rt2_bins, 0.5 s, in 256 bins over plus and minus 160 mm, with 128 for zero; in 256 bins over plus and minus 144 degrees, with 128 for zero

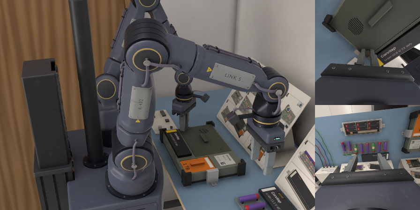R 375 -342 242, 0 0 -100, 0 100 0, 60. L 338 193 64, 0 0 -100, -74 -68 0, 14. Base. Camera -84 -1099 845, 21 87 -45, 97 -25 -3

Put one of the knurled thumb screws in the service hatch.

0 128 128 128 128 128 128 116 127 128 127 128 128 112 255 128 128 128
